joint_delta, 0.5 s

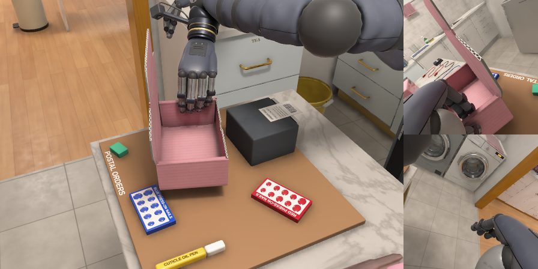R joints 81 27 -69 100 -130 93 -116, 592 -71 147, 0 0 -100, 100 0 0, 96, tips 15 -12 123, 21 106 124, 4 106 125, -13 107 122, -28 104 102. L joints 98 21 -104 81 62 -115 137, 614 209 111, 13 20 -97, -13 -97 -22, 5, tips 15 -36 124, 21 -57 126, 4 -55 125, -13 -52 122, -27 -53 109. Torso joints 627. Base. Camera 607 882 574, -3 -78 -63, -100 5 -2

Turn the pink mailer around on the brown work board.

R499500500500500500501500t500500500 L514430435369605499570495t498485494i499513495m500503499r501503499l500500500 T501 B500500500
